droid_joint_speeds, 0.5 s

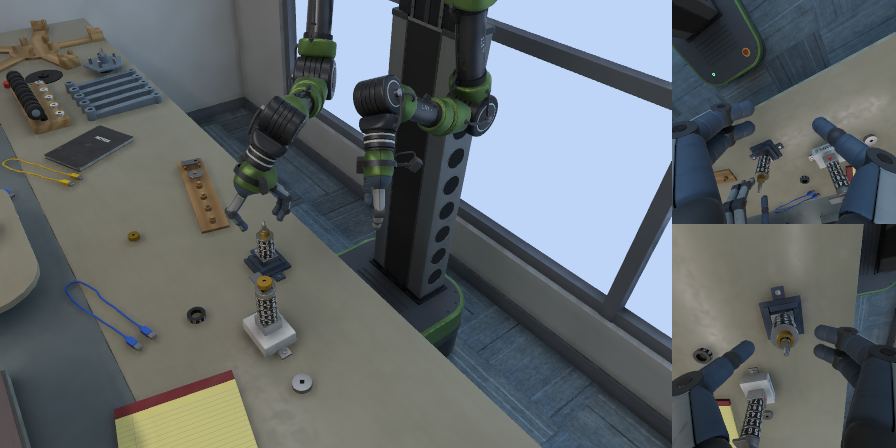R joints -45 20 86 -29 -82 -132, 501 129 125, -4 -1 -100, -100 9 4, 63, tips 0 -41 139, 12 40 140, -12 39 141. L joints 6 -23 142 -29 -91 -138, 328 301 177, 0 0 -100, 56 83 0, 61, tips 0 39 138, 12 -39 139, -12 -38 139. Torso joints 637. Base. Camera 908 947 848, -46 -62 -63, -81 59 1

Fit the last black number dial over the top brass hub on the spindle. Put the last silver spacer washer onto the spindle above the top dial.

[0.34, -0.39, 0.46, -0.05, -0.07, 0.02, 0.50, 0.000, 0.000, 0.000, 0.000, 0.000, 0.000, 0.000, 0.000, 0.000, -0.24, 0.63, -0.54, 0.03, -0.05, -0.10, 0.52, 0.000, 0.000, 0.000, 0.000, 0.000, 0.000, 0.000, 0.000, 0.000, 0.000, 0.000, 0.000, 0.000]
